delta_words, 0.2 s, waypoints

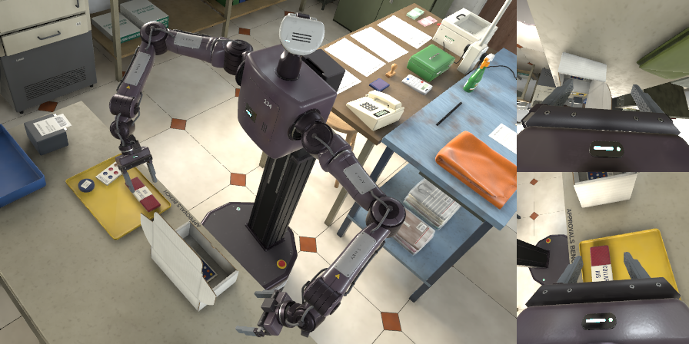R -179 1265 991, 40 78 -48, -77 0 -64, 77. L 199 1216 534, -63 72 30, -44 0 -90, 110. Base. Camera 1364, 14 74 65, 98 -18 0

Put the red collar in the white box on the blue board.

R left 19 down 6 away 33 cw 1 L right 0 B500500500
